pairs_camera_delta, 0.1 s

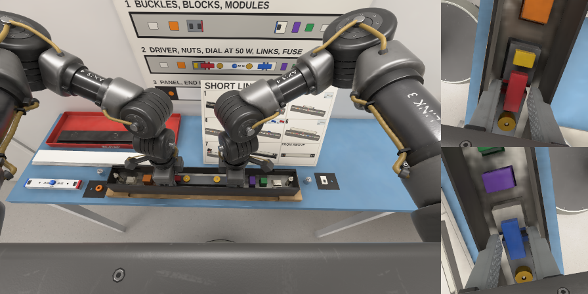R 40 102 618, 0 54 84, -2 84 -54, 31. L -151 99 621, 0 54 84, 2 -84 54, 31. Base. Head 0 57. Camera 1500, 0 -54 -84

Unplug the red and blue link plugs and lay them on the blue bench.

R: position x=+0 y=-1 z=-1 rotation rx=+0.0 ry=-0.3 rz=-0.4 grip=-22 | L: position x=+0 y=+0 z=+0 grip=-22 | base forward=+0 left=+0 turn_left=+0.0
